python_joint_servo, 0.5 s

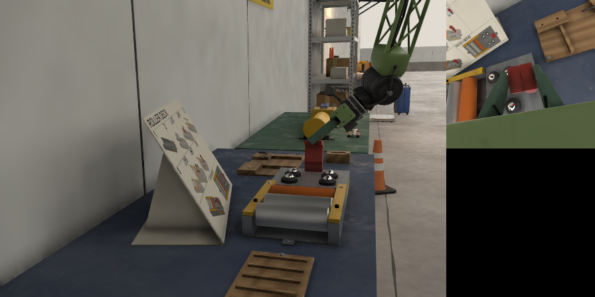R joints 14 42 117 104 41 36, 882 -49 132, 56 51 -65, 58 -80 -12, 47. Torso joints 694. Base. Camera 4 896 384, 79 -57 -21, -59 -81 -3
arm.servo_j([0.246, 0.739, 2.037, 1.822, 0.710, 0.636])
arm.gripper.move(0.047)
torso.move(0.694)
base.move(0.000, 0.000, 0.000)

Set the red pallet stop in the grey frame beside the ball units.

arm.servo_j([0.227, 0.738, 2.075, 1.959, 0.687, 0.457])
arm.gripper.move(0.038)
base.move(0.000, 0.000, -0.001)
